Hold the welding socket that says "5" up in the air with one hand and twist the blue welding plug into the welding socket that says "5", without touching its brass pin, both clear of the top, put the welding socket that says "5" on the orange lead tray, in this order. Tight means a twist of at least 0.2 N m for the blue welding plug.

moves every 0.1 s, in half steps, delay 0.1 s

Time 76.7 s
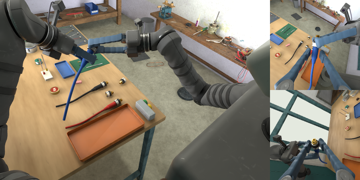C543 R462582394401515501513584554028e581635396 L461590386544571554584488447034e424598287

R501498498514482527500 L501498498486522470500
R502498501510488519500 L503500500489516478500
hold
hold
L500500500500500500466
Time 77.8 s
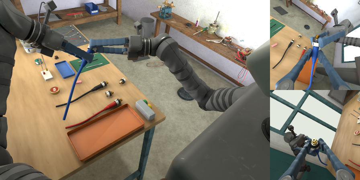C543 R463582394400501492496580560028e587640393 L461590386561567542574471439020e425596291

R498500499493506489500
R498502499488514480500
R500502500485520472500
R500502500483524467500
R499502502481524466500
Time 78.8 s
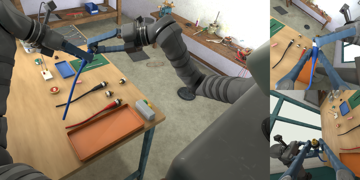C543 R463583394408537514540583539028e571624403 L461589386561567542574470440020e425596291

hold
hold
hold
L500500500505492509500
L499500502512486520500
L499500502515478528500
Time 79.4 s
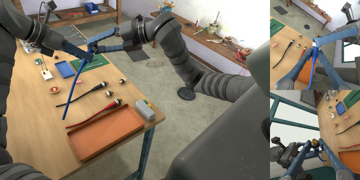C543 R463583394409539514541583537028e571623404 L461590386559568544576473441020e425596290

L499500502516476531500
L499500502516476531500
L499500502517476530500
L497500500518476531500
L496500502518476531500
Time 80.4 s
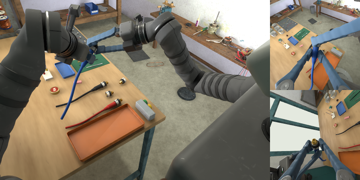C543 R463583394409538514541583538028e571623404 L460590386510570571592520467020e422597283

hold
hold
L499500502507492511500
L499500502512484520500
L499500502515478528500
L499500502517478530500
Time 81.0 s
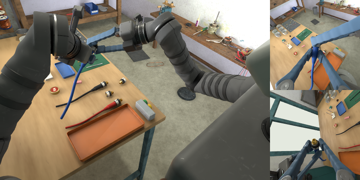C543 R463583394408538514540583539028e571623404 L460589386505568573592525471020e422596283

L497500500513484522500
hold
hold
hold
hold
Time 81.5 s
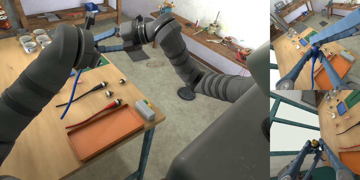C543 R463583394408538514540583538028e571624403 L460589386490562577591538482020e422595283

R500500500497502497518
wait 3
L499500502
hold
R513496497
R536486494
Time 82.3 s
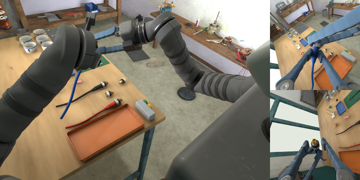C543 R463583394409539514541583537046e571623404 L460590386488562578591539483020e422595283

R568474497
R596466504
R605468512 L507510501494502501500
R598474519e587478530 L518530500487506500500
R573484519 L534558500477512499500
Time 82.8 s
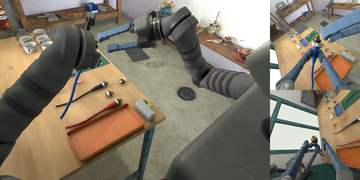C543 R478577394409538515541583537046e584618410 L460590386489563577590539482020e422595284

R541492513 L545584499469518497500
L555600499461522496500
L559610497457522495500
L562614497457522495500
L562618497457522495500
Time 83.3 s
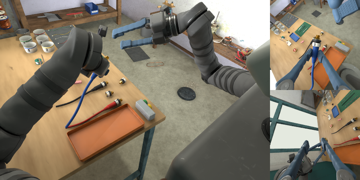C543 R485576396409539514541583537046e589617411 L469606386498578563588532464020e424596289

L561622496457524495500
L561626496457524495500
L558628496459522497500
L555630496461520496500
L547630497466518497500
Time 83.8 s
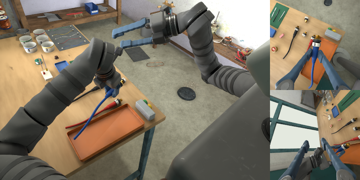C543 R485576396409539514541583537046e589617412 L482632386508593535581515443020e431600299

L539628496473514498500
L528624497482510500500e528538516
L514618499e521540499
L504604498497502500500
L500586500
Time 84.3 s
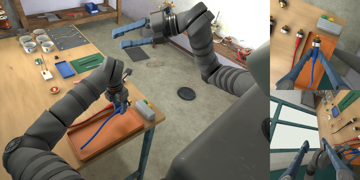C543 R485576396409539514541583537046e589617412 L489661385511598516574502433020e439609304

L500564500
L500548500
L500530500
hold
hold
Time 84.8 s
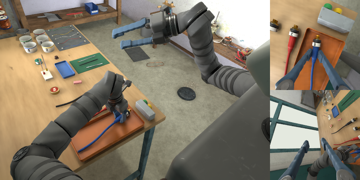C543 R485576396409539514541583537046e589617412 L490673385512598516574502433020e441615302

hold
L498502499500500500512
hold
hold
hold
hold
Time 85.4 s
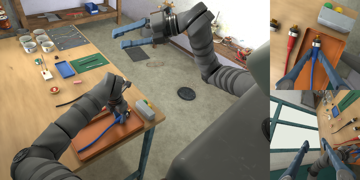C543 R485576396409539514541583537046e589617412 L489673385512598516574502433032e440615302

hold
L500496500
L500480500
L497458497
L495432496
L495412493
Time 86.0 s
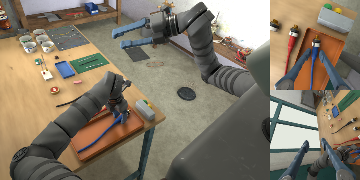C543 R485576396409539514541583537046e589617412 L489669385512598516574502433032e439612302

L494402492
L494400492
L495412493
L497428495
L498456496
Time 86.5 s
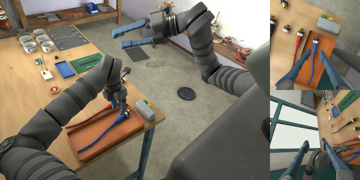C543 R485576396409539514541583537046e589617412 L488652384512598517575502433032e435603304

hold
hold
L500498500
hold
hold
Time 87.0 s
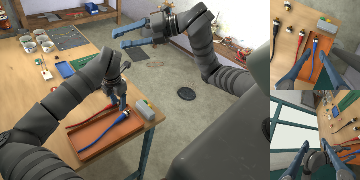C543 R485576396409539514541583537046e589617412 L488646383512598516574502433032e434600304

hold
hold
hold
hold
hold
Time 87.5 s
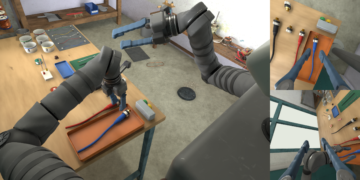C543 R485576396409539514541583537046e589617412 L488646383512598516574502433032e434600304

done
